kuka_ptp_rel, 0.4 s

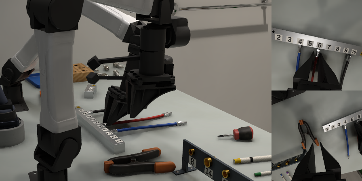R joints 19 -1 106 76 90 23, 267 -210 919, -2 0 -100, 8 100 0, 21. L joints 47 43 71 76 79 53, 271 -23 828, -27 -1 -96, -12 99 3, 19. Camera -97 -1124 1278, 36 88 -30, 93 -37 2

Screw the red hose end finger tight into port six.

R: GRIP(21.0)
L: PTP_REL {A1 0.16, A2 0.84, A3 -1.17, A4 1.52, A5 0.49, A6 0.27}
L: GRIP(0.0)
